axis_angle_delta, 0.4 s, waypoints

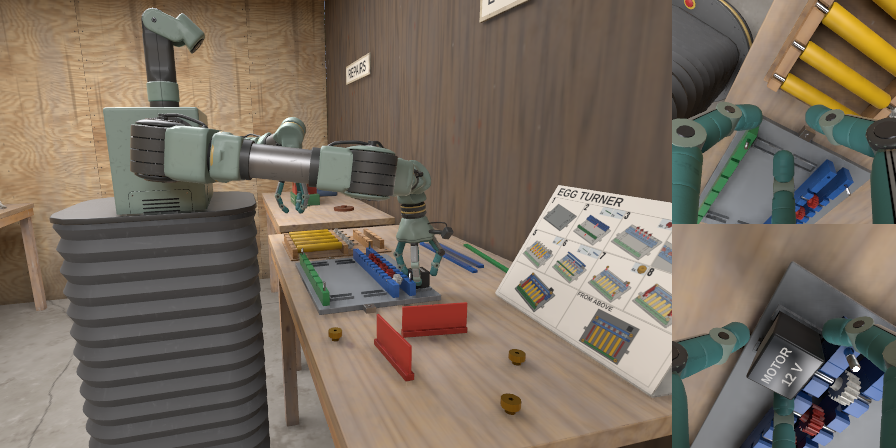R 593 -93 45, 11 -1 -99, -99 0 -11, 62, tips 0 -38 147, 37 19 146, -33 19 146. L 340 301 163, 0 0 -100, 47 88 0, 39, tips 0 27 146, 24 -14 147, -24 -14 146. Base. Camera 171 -1009 387, 22 95 -21, 97 -23 -2

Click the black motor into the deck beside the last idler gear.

right position: -0.1 0.0 0.3; rotation: -0.15 0.78 -0.61 0.1; gripper: 6.0; thumb: 0.0 0.1 0.0; index: -0.1 0.4 0.1; middle: 0.2 -0.1 0.1
left position: 0.0 0.0 0.0; gripper: 3.9; thumb: 0.0 0.0 0.0; index: 0.0 0.0 0.0; middle: 0.0 0.0 0.0
base: 0.0 0.0 0.0
